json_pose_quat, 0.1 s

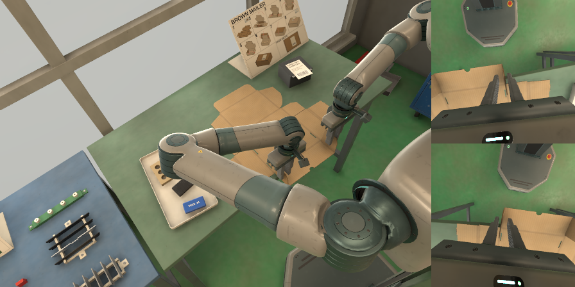R 416 -149 914, 0 0 -100, -5 100 0, 24. L 402 96 913, 0 0 -100, -6 100 0, 24. Base. Camera 21 477 1869, 55 -21 -81, -51 -85 -13
{"right": {"position": [0.416, -0.149, 0.914], "rotation": [0.001, 0.027, -1.000, 0.002], "gripper": 0.024}, "left": {"position": [0.402, 0.096, 0.913], "rotation": [0.000, -0.030, 1.000, -0.001], "gripper": 0.024}, "base": [0.000, 0.000, 0.000]}

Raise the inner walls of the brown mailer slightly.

{"right": {"position": [0.435, -0.165, 0.956], "rotation": [-0.001, 0.027, -1.000, 0.011]}, "left": {"position": [0.419, 0.115, 0.955], "rotation": [-0.003, -0.030, 0.999, 0.009]}}
